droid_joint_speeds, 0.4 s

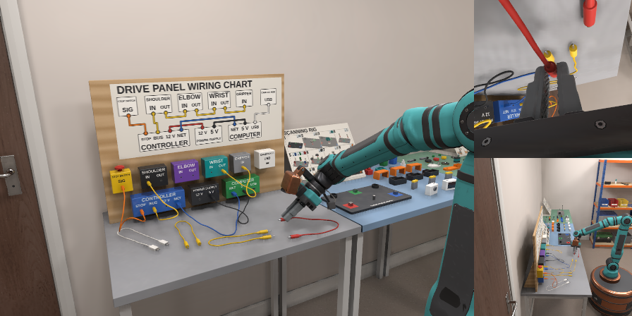R joints -4 -9 128 53 67 -108, 523 198 58, 2 74 -68, -100 4 1, 11. Camera -416 562 517, 95 -20 -24, -22 -98 -4

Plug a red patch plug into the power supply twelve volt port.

[-0.62, -0.07, -0.02, -0.15, -1.22, 1.35, 1.00]
